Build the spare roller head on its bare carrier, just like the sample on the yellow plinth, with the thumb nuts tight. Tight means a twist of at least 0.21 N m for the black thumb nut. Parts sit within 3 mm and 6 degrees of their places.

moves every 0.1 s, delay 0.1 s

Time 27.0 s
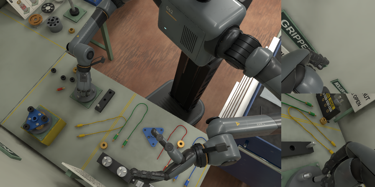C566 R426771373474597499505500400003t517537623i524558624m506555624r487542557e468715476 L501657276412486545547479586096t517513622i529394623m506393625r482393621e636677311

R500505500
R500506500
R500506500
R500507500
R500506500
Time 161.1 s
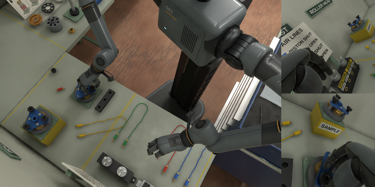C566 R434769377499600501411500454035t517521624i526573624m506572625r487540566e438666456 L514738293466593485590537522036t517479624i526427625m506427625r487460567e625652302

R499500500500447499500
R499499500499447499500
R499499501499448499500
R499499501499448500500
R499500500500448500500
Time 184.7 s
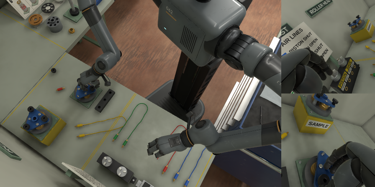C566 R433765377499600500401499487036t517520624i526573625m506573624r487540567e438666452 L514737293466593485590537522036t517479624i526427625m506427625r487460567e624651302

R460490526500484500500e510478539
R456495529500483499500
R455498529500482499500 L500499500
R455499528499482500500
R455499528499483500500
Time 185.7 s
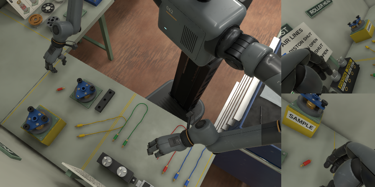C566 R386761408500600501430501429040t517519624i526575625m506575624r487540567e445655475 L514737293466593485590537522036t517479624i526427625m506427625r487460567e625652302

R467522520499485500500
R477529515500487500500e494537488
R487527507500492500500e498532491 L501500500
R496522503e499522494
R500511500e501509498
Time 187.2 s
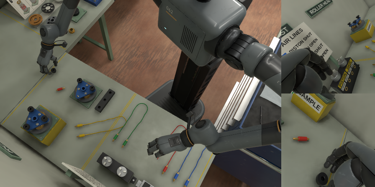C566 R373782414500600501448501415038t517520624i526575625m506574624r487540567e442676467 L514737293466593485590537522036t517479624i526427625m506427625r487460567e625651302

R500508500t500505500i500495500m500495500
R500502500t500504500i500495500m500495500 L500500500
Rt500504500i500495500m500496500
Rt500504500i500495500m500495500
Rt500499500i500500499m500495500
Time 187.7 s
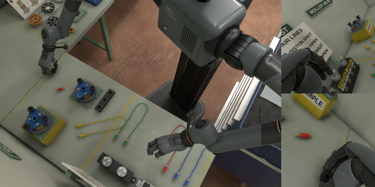C566 R373785414500600501448501415023t517527624i525567625m506566624r487540567e442679466 L514737293466593485590537522036t517479624i526427625m506427625r487460567e625651302

Rt500502499i500499500m500500499
Rt501510497i500496499m500498499r500500499
Rt501518495i499492498m500495498r500500497
Rt501515496
Rr500500497
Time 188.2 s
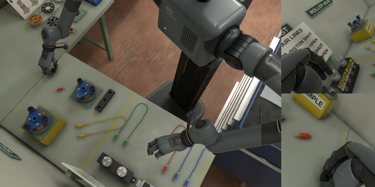C566 R373785414500600501448501415020t517529623i525566625m506565624r487540565e442679466 L514737293466593485590537522036t517479624i526427625m506427625r487460567e625652302

Ri499492498r500500497
Rm500493497r500500497
R500500501t501514496r500500497
Rt501515496i499491498r500500497
R500499501
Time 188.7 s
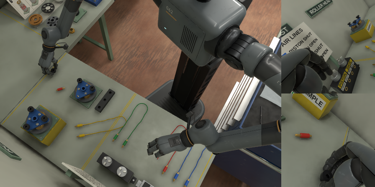C566 R373785414500600501448501415020t517529623i525566625m506565624r487540560e442679466 L514737293466593485590537522036t517479624i526427625m506427625r487460567e625651302

Rt502516496r500501498
hold
Ri499491497r500501499
R500494500t502517495m500493497r500501499
R500484500i499490497r500501499
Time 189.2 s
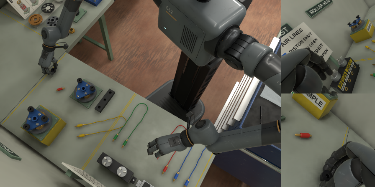C566 R373785414500600501448501415020t517529623i525565625m506564624r487541557e442678466 L514737293466593485590537522036t517479624i526427625m506427625r487460567e625652302

R502471498500498500500r500501499
R506460494500494500500t502518494m500492497
R514458486500490500500t502519494
R524464475500489500500
R532474467500488500500
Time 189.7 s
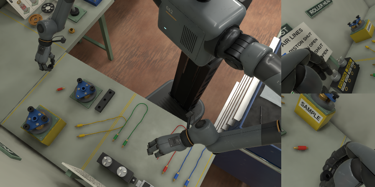C566 R377767409499600501457500410019t517529623i525566625m506564624r486543556e442662470 L514737293466593485590537522036t517479624i526427625m506427625r487460567e625652302

R537483463500488499500
R538491461500488499500
R538496460500488500500
R539499460500488499500
R539500460500488499500
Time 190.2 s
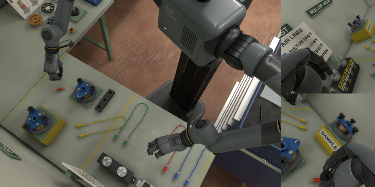C566 R397761388499600501478500403019t517529623i525566625m506564624r486543556e441656465 L514737293466593485590537522036t517479624i526427625m506427625r487460567e625651302

R538501461500489500500
R535501465500490500500
R526504473500492499500
R515509484
R506509494
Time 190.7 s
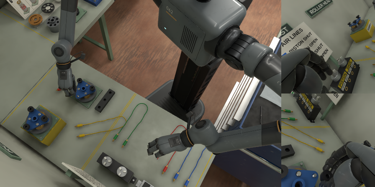C566 R414762370500600501495501400019t517529623i525566625m506564624r486543556e438657455 L514737293466593485590537522036t517479624i526427625m506427625r487460567e625651302

R501504500
hold
hold
R501500499
R501501499
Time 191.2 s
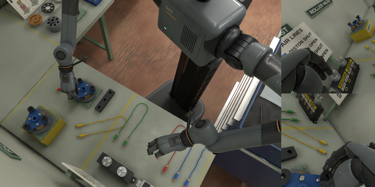C566 R415764370500600501495501400019t517529623i525566625m506564624r486543556e438658455 L514737293466593485590537522036t517479624i526427625m506427625r487460567e625651302

R501504499
R501505499
R501506498
R500505498
R500504499
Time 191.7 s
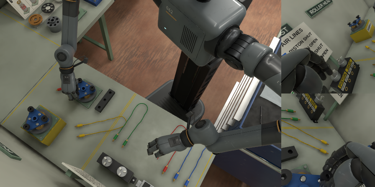C566 R415766369500600501495501400019t517529623i525566625m506564624r486543556e438660454 L514737293466593485590537522036t517479624i526427625m506427625r487460567e625651302

R500504500
R501504500
R500503500
R500503500
hold
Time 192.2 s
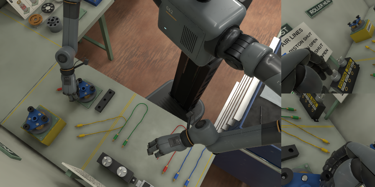C566 R415769369500600501495501400019t517529623i525565624m506564624r486543556e438662454 L514737293466593485590537522036t517479624i526427625m506427625r487460567e625651302

R501501500500500501500
hold
R500501500500500500500
hold
hold
R501501499500513500500
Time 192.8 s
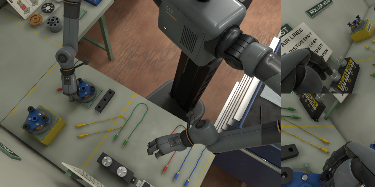C566 R415769369500600500495500400019t517529623i525565624m506564624r486543556e438663454 L514737293466593485590537522036t517479624i526427625m506427625r487460567e625652302

R501500499500527500500
R501500499500538500500
R501501499500546500500
R501500499500549500500
R501501499500550500500
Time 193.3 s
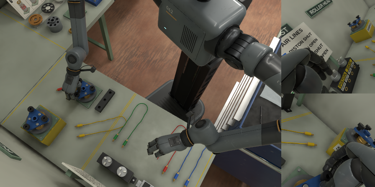C566 R415769369500600500445500416019t516529623i525565624m506564624r486543556e438661455 L514737293466593485590537522036t517479624i526427625m506427625r487460567e625651302

R501501499501550500500e497510475
R501501500501550500500
R502501499501550500500e500513468
R502501499501550500500
R501501500501551500500e504517465
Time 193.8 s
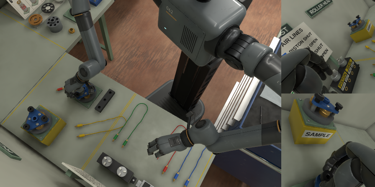C566 R415769368500600500400500504019t516529623i525565624m506565624r486543556e437668439 L514737293466593485590537522036t517479624i526427625m506427625r487460567e625652302

R502501500501549500500t502514496i499492498m500494498
R502502500501542500500t501505499i500497499m500498499e506514472
R502502500500532499500t500499500i500501500m500501500
R502501500500518499500t500498500i500501500m500501500
R502501501t500498500i500501500m500501500 L499499501
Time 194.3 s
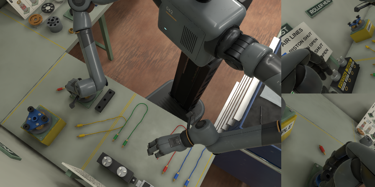C566 R415769368500600500427500568021t517529623i525567625m506566624r486543556e439674428 L514738293466593485590537522036t517479624i526427625m506427625r487460567e624651302

Rt500498500i500501500m500502500
R502501500t500494500i500504500m500505500r500499502 L501500500
Ri500505500m500505500r500499505
Ri500505499r500499505
R499499500500498500500i500502500r500499506
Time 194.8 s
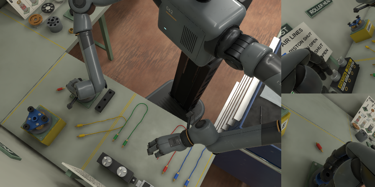C566 R416769368500600500431500572032t516523623i526572625m506571624r487542559e440675427 L514738293466593485590537522036t517479624i526427625m506427625r487460567e624651302

R499499500500487500500i500499500r500499505
R498499500500474501500r500499504
R498498500500461501500e494484522
R498498501500452500500r500500501
R499498501500448500500e496480535
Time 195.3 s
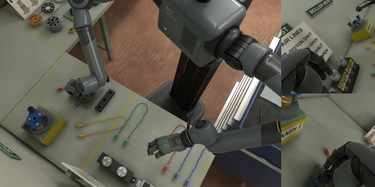C566 R415769368500600501406499534035t516521623i526573625m506572624r487540566e437669436 L514738293466593485590537522036t517479624i526427625m506427625r487460567e624651302

R500498500499448500500
R501499500499448500500e499484533
R501501501500447500500
R500500501500447500500
R500500501499447499500
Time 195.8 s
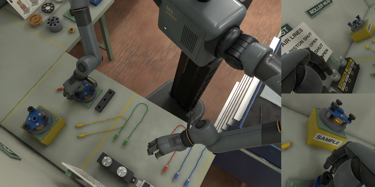C566 R415769368499600501414500448035t516521623i526573625m506572624r487540566e437663450 L514737293466593485590537522036t517479624i526427625m506427625r487460567e625652302

R500500501499448499500
R500499501500448499500
R500499500500447499500
R500499499499447499500e498512483
R500501501500448499500
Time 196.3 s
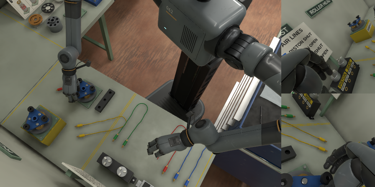C566 R416769368499600501497501400035t516521623i526573625m506572624r487540566e438661452 L514737293466593485590537522036t517479624i526427625m506427625r487460567e625652302

R499501502501448500500
R499499500500448500500
R500499499500448499500
R501500499501447499500
R501500499501447500500
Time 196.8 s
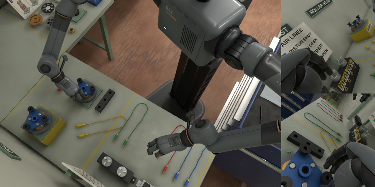C566 R416769368499600500582500442035t516521623i526572625m506572624r487540566e438671435 L514737293466593485590537522036t517479624i526427625m506427625r487460567e625651302

R500500499501448500500
R500499499501448500500
R501499499501448500500
R502499499500448500500e518510470
R502499499500448501500
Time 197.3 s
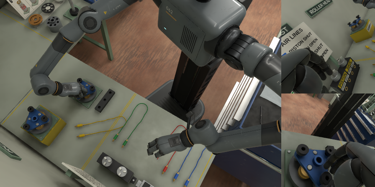C566 R416769368500600500589500546035t516521623i526572625m506572624r487540566e449683408 L514737293466593485590537522036t517479624i526427625m506427625r487460567e625652302

R500499499501449501500e502482488
R500499499501456501500
R500500499500466500500
R500499500500481500500
hold
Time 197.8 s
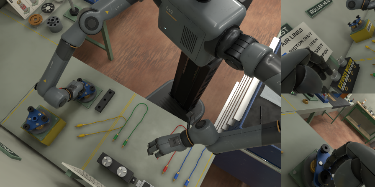C566 R416768368500600500534500594035t516521623i526572625m506572624r487540566e449675405 L514738293466593485590537522036t517479624i526427625m506427625r487460567e625652302

hold
R500500499500500500500
hold
R500500500t500502500i500498500m500498500
R498500499500502500500t500508500i499492500m500492500
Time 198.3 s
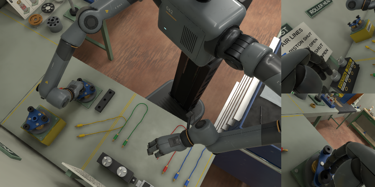C566 R416768368500600500528500596034t516521623i526572625m506572624r487540566e449674404 L514738293466593485590537522036t517479624i526427625m506427625r487460567e625652302

R496501499500504500500t500503500i500496500m500497500
Rt501506499i500498499m500498499r500500499
Rt501512497i500495498m500496498r500500497
Rt502516496i499492498m500493498
Rr500500497
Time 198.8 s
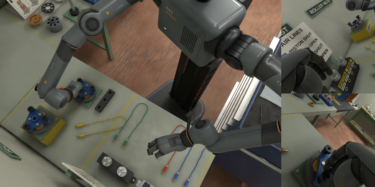C566 R415769368500600500532500595021t516529623i525567624m506566623r487540564e449676404 L514738293466593485590537522036t517479624i526427625m506427625r487460567e625652302

Rt502514496m500494498r500500497
R500499501500502500500t502515495i499492498m500494498r500500497
R500500500500513500500t502516495r500500497
R500500500500527500500t502517495i499491498m500493498r500500497
R501500501500539500500
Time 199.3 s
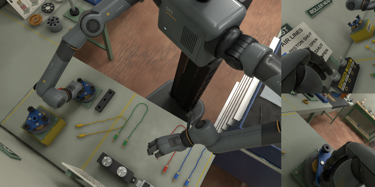C566 R415769368500600501550499586020t516530623i525566624m506565624r487540559e451681404 L514738293466593485590537522036t517479624i526427625m506427625r487460567e625652302

R501500502500547500500r500501498
R502501501500551500500
R502501500500552500500
R502501500499552500500r500501499
R502500500499552500500
